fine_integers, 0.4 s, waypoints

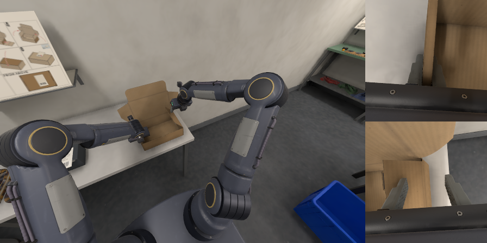R 579 -263 132, 46 10 -88, 0 -99 -11, 60. L 557 -4 22, 46 -1 -89, -1 -100 1, 9. Base. Camera 43 -36 665, 60 -30 -74, -45 -90 0
57908,-26265,13193,-29448,444,-7178,5973,55734,-441,2241,30428,-57,7344,909,0,0,0

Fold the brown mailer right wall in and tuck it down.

58253,-25600,11903,-29481,138,-7317,6021,55823,-509,1861,30478,-73,7538,672,4,-4,2
